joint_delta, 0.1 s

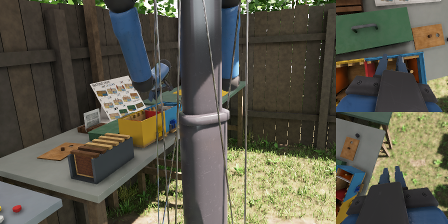R joints 35 7 133 10 -109 -11, 448 -434 342, 51 -16 -85, -31 -95 0, 19. L joints -35 20 83 -26 -86 57, 578 -12 187, 48 21 -85, 41 -91 1, 28. Torso joints 825. Base. Camera -950 395 505, 92 -30 -25, -32 -95 -6

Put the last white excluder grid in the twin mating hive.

R499502496499501500500 L500503494500502501500 B503499500
